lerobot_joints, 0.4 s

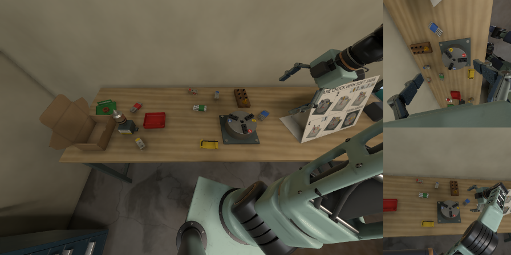R joints 34 11 11 102 21 64 35, 486 -92 1147, 20 30 -93, -89 -35 -30, 138. Torso joints 394. Base. Camera -13 157 1517, 52 17 -84, 31 -95 0
{"j1.pos": 33.6, "j2.pos": 11.4, "j3.pos": 11.3, "j4.pos": 102.0, "j5.pos": 20.6, "j6.pos": 64.3, "j7.pos": 35.2, "grip.pos": 100, "t1.pos": 393.5, "forward.pos": 0.0, "left.pos": 0.0, "turn_left.pos": 0.0}

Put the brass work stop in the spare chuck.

{"j1.pos": 43.1, "j2.pos": 17.8, "j3.pos": 28.4, "j4.pos": 93.7, "j5.pos": -1.5, "j6.pos": 54.8, "j7.pos": 33.3, "grip.pos": 100, "t1.pos": 392.9, "forward.pos": 0.0, "left.pos": 0.0, "turn_left.pos": 0.0}
